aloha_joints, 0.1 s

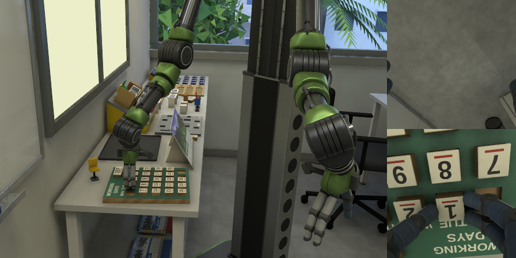R joints -14 22 35 -22 -90 -29, 462 -169 41, 0 0 -100, 65 76 0, 26, tips 0 -23 145, 12 21 147, -12 21 147. L joints 41 32 53 -28 -115 -46, 442 594 234, 0 0 -100, -100 0 0, 126, tips 0 75 145, 12 -74 147, -12 -74 147. Torso joints 840. Base. Camera 1198 956 720, -64 -69 -33, -74 67 3
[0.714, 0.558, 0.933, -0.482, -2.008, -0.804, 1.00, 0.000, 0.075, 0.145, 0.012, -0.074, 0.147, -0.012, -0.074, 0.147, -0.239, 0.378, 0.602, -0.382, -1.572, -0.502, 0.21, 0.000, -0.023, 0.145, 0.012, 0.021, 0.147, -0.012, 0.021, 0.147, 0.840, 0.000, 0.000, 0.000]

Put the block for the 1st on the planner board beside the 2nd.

[0.714, 0.558, 0.933, -0.482, -2.008, -0.804, 1.00, 0.000, 0.075, 0.145, 0.012, -0.074, 0.147, -0.012, -0.074, 0.147, -0.239, 0.378, 0.603, -0.382, -1.572, -0.502, 0.24, 0.000, -0.025, 0.145, 0.012, 0.024, 0.147, -0.012, 0.024, 0.147, 0.840, 0.000, 0.000, 0.000]
